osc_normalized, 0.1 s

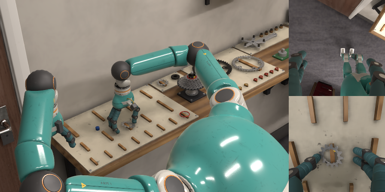R 504 -244 863, 0 2 -100, 37 93 2, 70, tips 0 -44 145, 12 43 147, -12 43 147. L 399 252 1105, 0 0 -100, 0 -100 0, 126, tips 0 75 145, 12 -74 147, -12 -74 147. Base. Camera -330 964 1913, 44 -72 -53, -87 -50 -5

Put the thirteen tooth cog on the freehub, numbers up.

[-0.009, -0.024, 0.009, 0.000, 0.000, 0.000, -0.09, 0.000, -0.008, 0.000, 0.000, 0.000, 0.000, 0.000, 0.000, 0.000, 0.000, 0.000, 0.000, 0.000, 0.000, 0.000, -1.00, 0.000, 0.000, 0.000, 0.000, 0.000, 0.000, 0.000, 0.000, 0.000, 0.000, 0.000, 0.000]
